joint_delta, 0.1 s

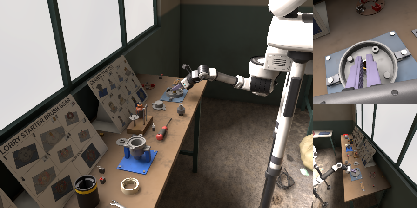R joints 94 61 -87 129 -141 66 36, 742 -188 47, 79 -6 -61, -8 -100 0, 7. Torso joints 565. Base. Camera 187 1330 793, 36 -81 -47, -92 -40 -3

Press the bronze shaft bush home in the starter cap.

R503494490495494495497501
